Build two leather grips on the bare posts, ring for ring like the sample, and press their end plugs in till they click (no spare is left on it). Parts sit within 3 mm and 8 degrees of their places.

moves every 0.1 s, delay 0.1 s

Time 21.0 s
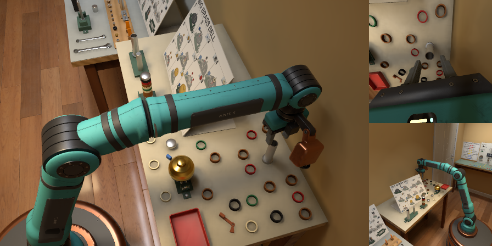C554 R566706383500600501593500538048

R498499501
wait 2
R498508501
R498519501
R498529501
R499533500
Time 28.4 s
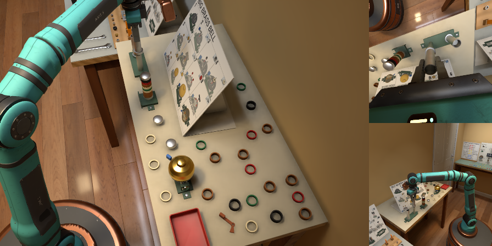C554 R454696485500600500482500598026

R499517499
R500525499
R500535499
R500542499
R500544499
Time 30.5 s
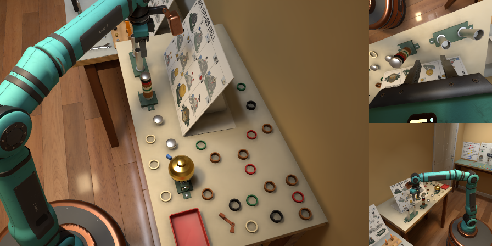C554 R462700472500600500482500598050

R527496429
R526498429
R526499428
R525499429
R525499428
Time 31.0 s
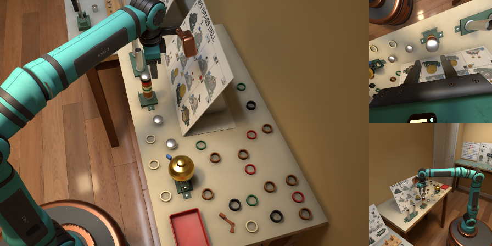C554 R472699444500600500482500598050

R525499429
R526499429
R526499429
R526500429
R526499429
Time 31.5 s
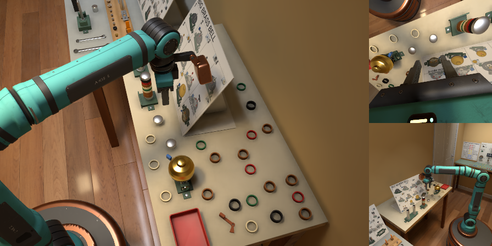C554 R482699416500600500483499598050

R526500429
R530504432
R536509438
R544519450
R551529464
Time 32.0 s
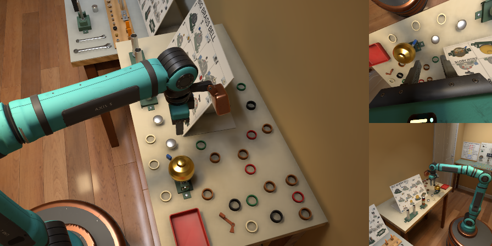C554 R494700390500600501483499598050

R555538481
R557544494
R553549502
R547551505
R534546505
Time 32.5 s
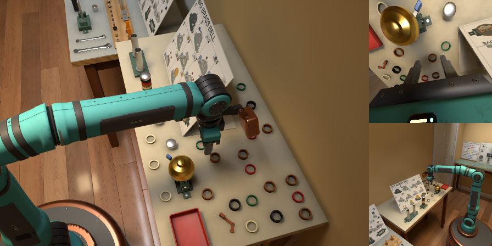C554 R515716384500600500483500598050

R522538503
R510524502
hold
R501503500
R500500500
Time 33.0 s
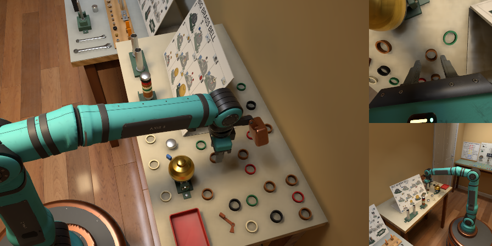C554 R523728385500600500482500598050

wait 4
R498499501
hold
R498499501
hold
hold
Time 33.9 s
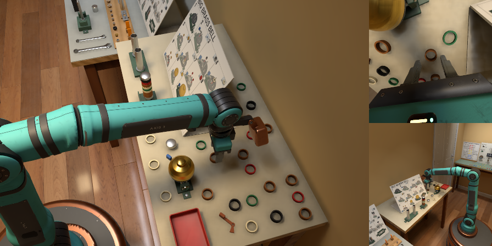C554 R523729385500600500482500598050

R499508501
R498516501
R498523501
R499522500
R499515500
hold
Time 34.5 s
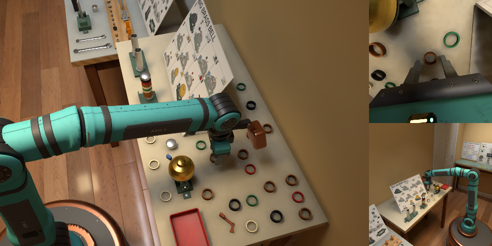C554 R522735385500600500482500598050

hold
R499500500500500500460
R499499500500500500460
R499499500500500500460
R499499499501500500490
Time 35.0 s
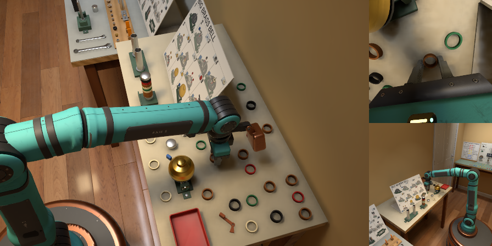C554 R522737385500600500482500598033

R498496499501500500490
R495486499500500500490
R490472499
R480456498
R469445497
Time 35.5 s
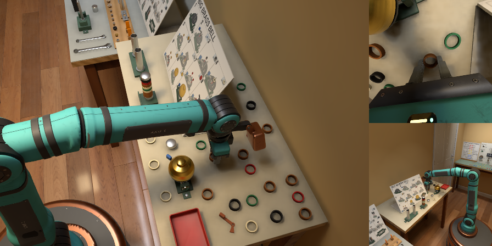C554 R521734385500600500482500598033

R460439496
R454438496
R452440500
R450442505
R451449519
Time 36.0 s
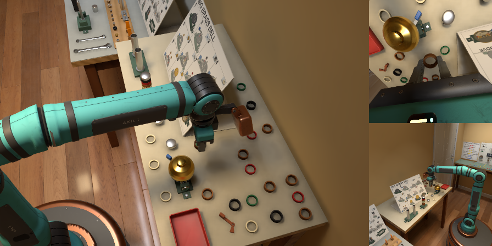C554 R507712384500600500482500598033

R453458534
R458472550
R464483562
R468492568
R471497572
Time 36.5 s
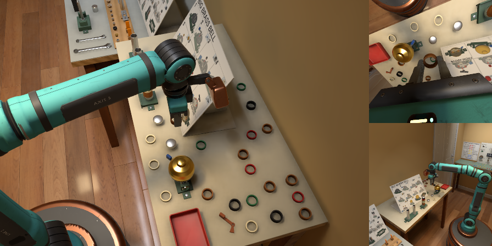C554 R490696398501600499482501598033

R472499573
R472500573
R472500573
R472499573
R473500574
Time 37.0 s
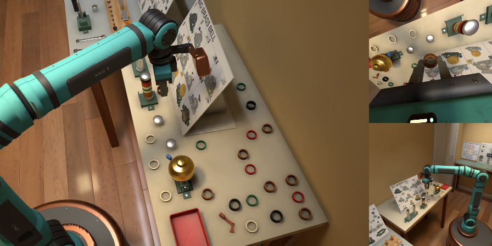C554 R479695426500600499482501598033

R473500574
R473501574
R473500573
R473500573
R473500573
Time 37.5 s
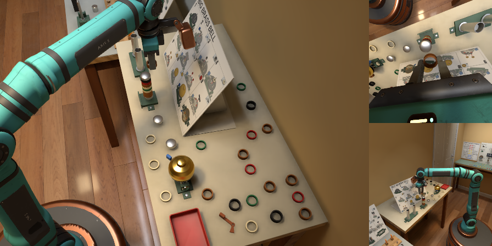C554 R469695455500600499482501598033

R473500573
R472501573
R472502572
R471505570
R471511564
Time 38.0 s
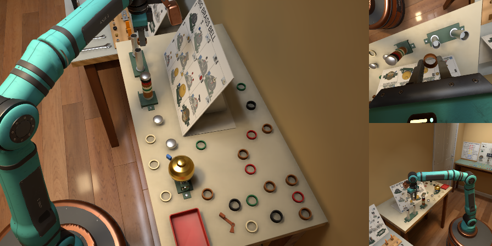C554 R459696484500600499482501598033

R471517556
R477522540
R484523525
R492517511
hold
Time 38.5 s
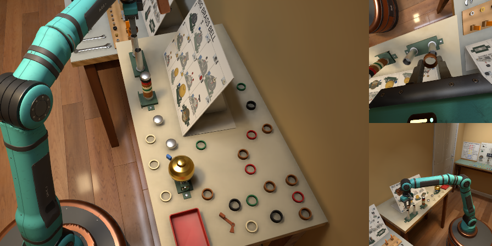C554 R449703505500600499482501598033

hold
hold
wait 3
R500498498
R501498497
hold
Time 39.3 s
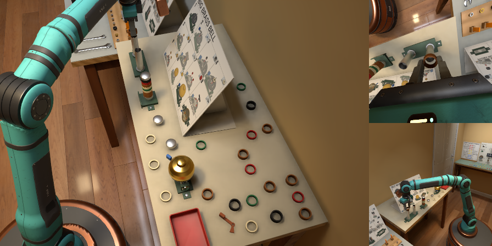C554 R448705506500600500482500598033

hold
hold
hold
R500505499
R500511499
R500515499
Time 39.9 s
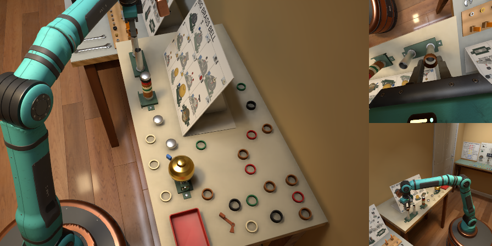C554 R449706506500600500482500598033

R500517499
R499524499
R499534499
R499544499
R500549498
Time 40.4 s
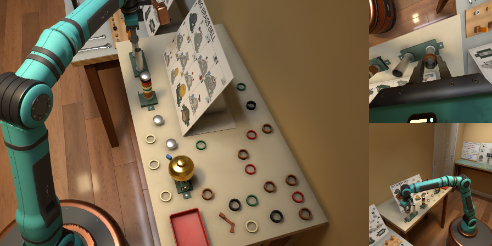C554 R449716506500600500482500598033

R500544498
R500535498
R500520499
R500510499
R500502499
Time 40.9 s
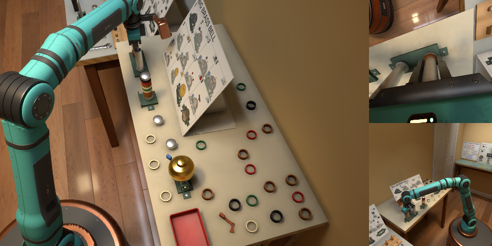C554 R449731506500600500482500598033

hold
hold
R500502499500500500517
hold
hold
hold
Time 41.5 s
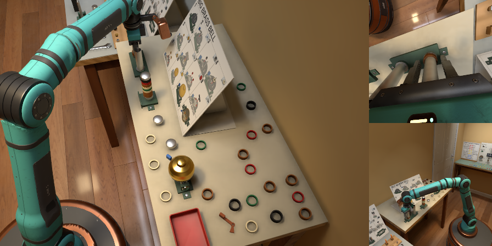C554 R449731506500600500482500598050

R499495498
R499482498
R499464498
R500443498
R501434494
R503434487
R507442473
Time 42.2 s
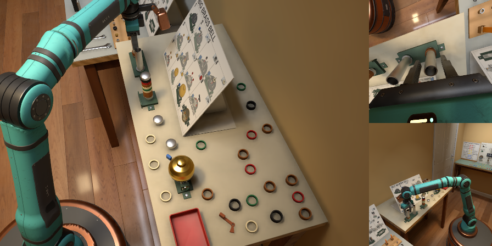C554 R449720506500600500482500598050

R512452456
R516461442
R518468434
R518472431
R519474430
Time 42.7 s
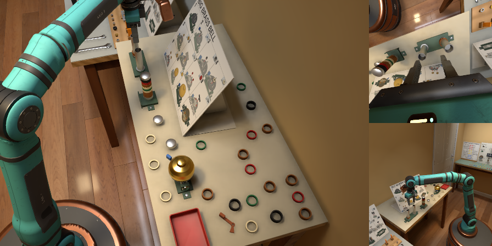C554 R453699490500600500482500598050

R519475429
R520476430500502500500
R522477430500504500500
R525479431500507500500
R529482432500508499500
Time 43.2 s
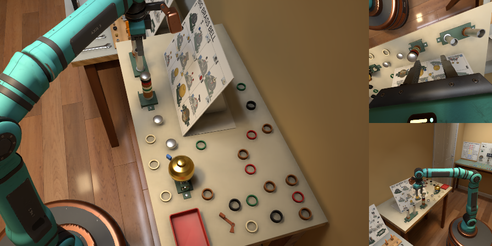C554 R461689462499600501484499599050

R534486433499510499500
R539490435499510499500
R544494438499511500500
R546497440499512500500
R548499441499512500500
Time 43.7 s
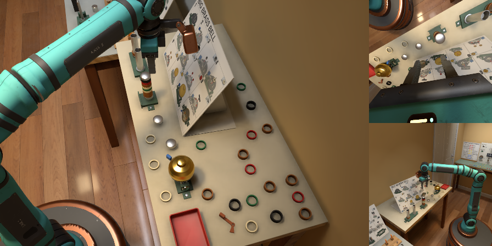C554 R474684437500600501497499600050

R548499441499512499500
R549499441499512499500
R549500441500513499500
R551502443500513499500
R553508447499513499500
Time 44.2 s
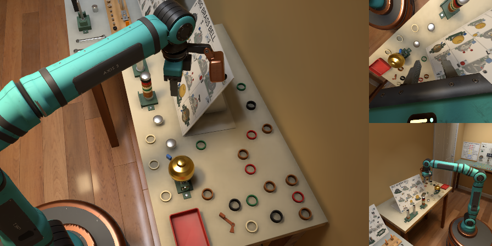C554 R492684413499600501513499599050

R555516452499513499500
R557526461499512500500
R557535470499512500500
R557542478499512500500
R556547484499512499500
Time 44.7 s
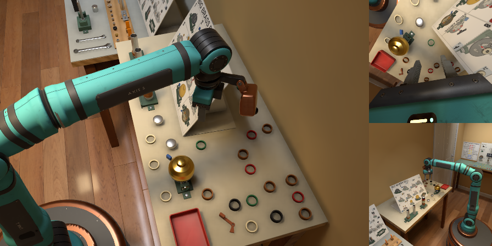C554 R514691395499600501530499595050

R555550488499512499500
R554551490500511499500
R551553491500511499500
R547555492500510499500
R538552493500508499500
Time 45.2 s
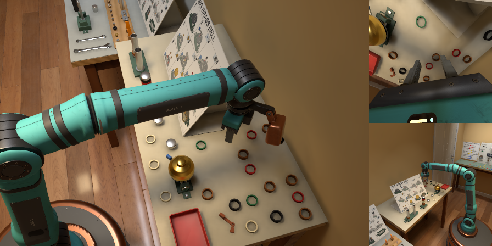C554 R535711390499600501545500589050

R526545496500506499500
R514532497500504499500
hold
hold
hold
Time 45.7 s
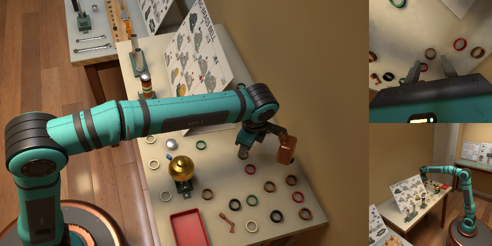C554 R546728388500600501552500585050

hold
hold
hold
R498499501
R498499502
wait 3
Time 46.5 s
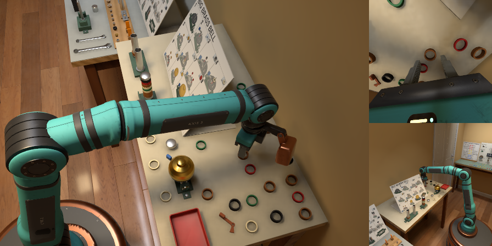C554 R546728388500600500552499585050

hold
R498509501
R498519501
R498527501
R499526500
R499518500
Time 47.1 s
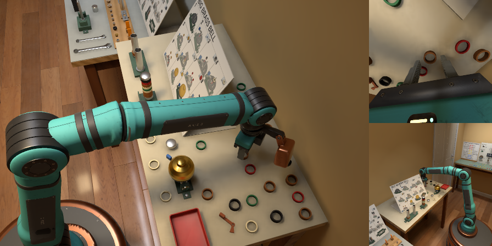C554 R546733388500600500552500585050

hold
hold
R499500500500500500460
R499499500500500500460
R499499500500500500460
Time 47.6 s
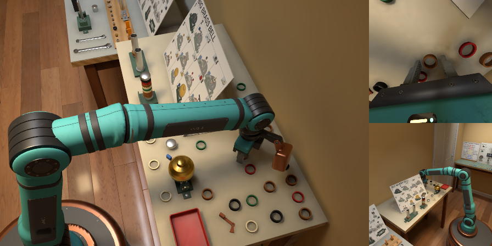C554 R546738388500600500552499585047

R499499500500500500490
R498497500500500500490
R494487500500499500490
R488475499500498500500
R474463498500497500500
R461456498500495500500
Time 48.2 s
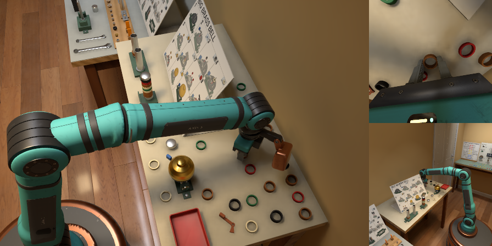C554 R545735388500600501552500586033

R449454497500494500500
R443454497500493500500
R439456497500493500500
R438458497500493500500
R438458497500492500500
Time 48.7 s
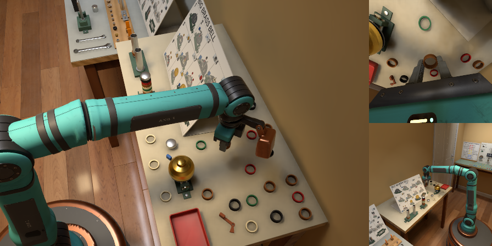C554 R527718387500600501545499589033

R439459499500492501500
R439460506500492501500
R441464516500492501500
R445471532500491500500
R452479545500491500500
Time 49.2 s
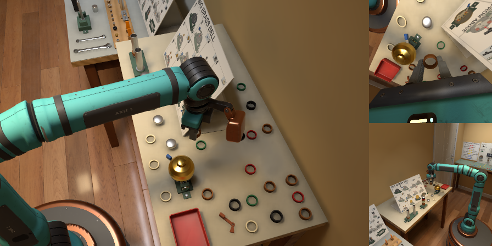C554 R503702389500600500535499594033

R460488557500491501500
R467494564500491501500
R471498568500491501500
R473499569501491501500
R474499570501491500500
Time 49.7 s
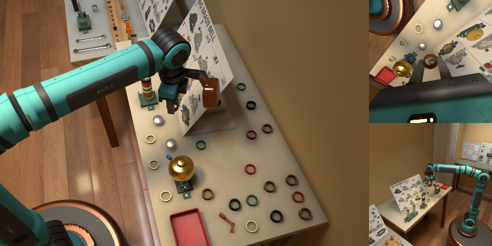C554 R487697410500600499523501597033

R474499570501491500500
R474499570501491500500
R473500569501491501500
R473499569501491501500
R474500570501491501500
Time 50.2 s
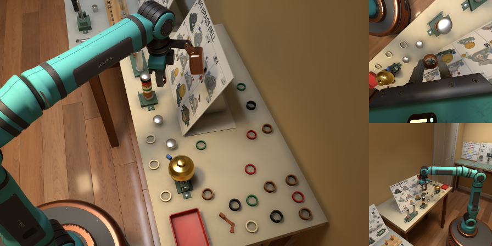C554 R478697437501600500511500599033

R474499570501491500500
R474500570501491500500
R474500570501492500500
R474500570501492501500
R474500570501492501500
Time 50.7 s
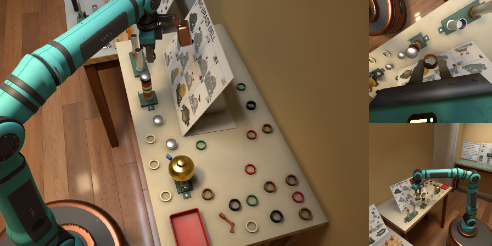C554 R468697464501600500499500600033

R473500569500492501500
R471502567500493500500
R470505565500493500500
R469512558501494500500
R469518549501495500500
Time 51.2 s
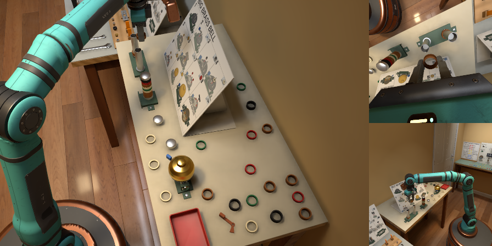C554 R457698492500600499488501599033

R475522534501496500500
R483522520501497501500
R492516508
hold
hold
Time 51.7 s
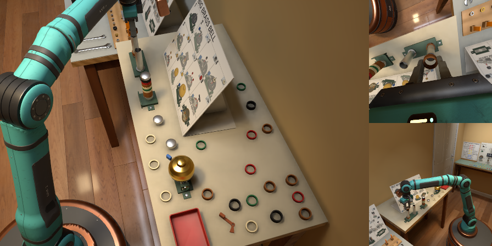C554 R449706506500600500483500598033

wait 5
R500498498
hold
hold
R500503498
R501509497
R501513498
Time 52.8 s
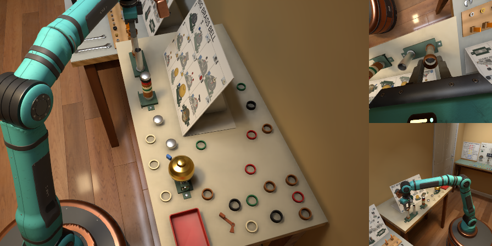C554 R449707506500600500482500598033

R500515498
R500521499
R500529498
R500539499
R500543498
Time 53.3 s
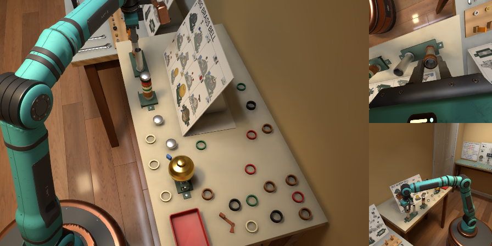C554 R449714506500600500482500598033

R499539499
R499530499
R500517499
R500508498
hold
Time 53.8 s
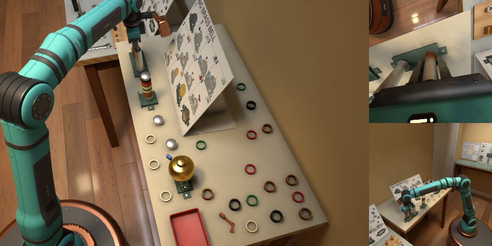C554 R449729506500600500482500598033

hold
hold
R500502499500500499517
hold
hold
R499498498500500500500
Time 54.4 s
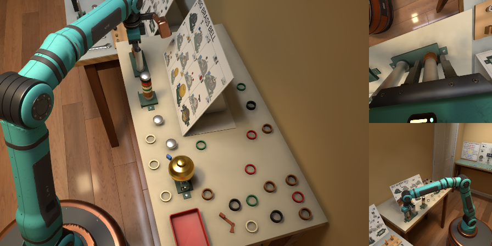C554 R449730506500600500482500598050

R499490498
R500479498
R500462499
R500445499
R500439493
